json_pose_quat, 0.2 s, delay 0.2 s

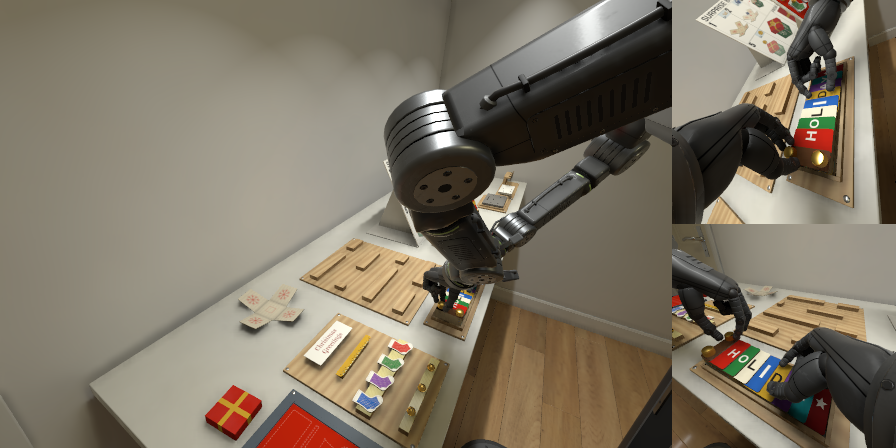R 320 -119 835, -9 64 -77, 99 16 2, 14, tips 14 21 105, 13 58 105, 5 36 62, -8 34 55, -17 33 50. L 338 -9 850, 2 -4 -100, -68 73 -4, 16, tips 13 -21 104, 20 -49 105, 5 -51 105, -8 -33 55, -18 -32 50. Base. Camera 236 597 1296, 49 -76 -42, -84 -55 2
{"right": {"position": [0.320, -0.119, 0.835], "rotation": [0.254, -0.606, -0.718, -0.230], "gripper": 0.014, "thumb": [0.014, 0.021, 0.105], "index": [0.013, 0.058, 0.105], "middle": [0.005, 0.036, 0.062], "ring": [-0.008, 0.034, 0.055], "little": [-0.017, 0.033, 0.050]}, "left": {"position": [0.338, -0.009, 0.850], "rotation": [0.003, -0.365, 0.931, -0.020], "gripper": 0.016, "thumb": [0.013, -0.021, 0.104], "index": [0.020, -0.049, 0.105], "middle": [0.005, -0.051, 0.105], "ring": [-0.008, -0.033, 0.055], "little": [-0.018, -0.032, 0.050]}, "base": [0.000, 0.000, 0.000]}

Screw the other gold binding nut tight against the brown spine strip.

{"right": {"position": [0.319, -0.119, 0.830], "rotation": [0.250, -0.606, -0.719, -0.230], "gripper": 0.018, "thumb": [0.002, 0.017, 0.104], "index": [0.012, 0.059, 0.105], "middle": [0.005, 0.036, 0.063], "ring": [-0.008, 0.034, 0.056]}, "left": {"position": [0.338, -0.006, 0.849], "rotation": [0.005, -0.411, 0.911, -0.016], "gripper": 0.009, "thumb": [0.014, -0.028, 0.103], "index": [0.020, -0.046, 0.105], "middle": [0.005, -0.049, 0.104], "ring": [-0.008, -0.034, 0.054], "little": [-0.017, -0.033, 0.049]}}
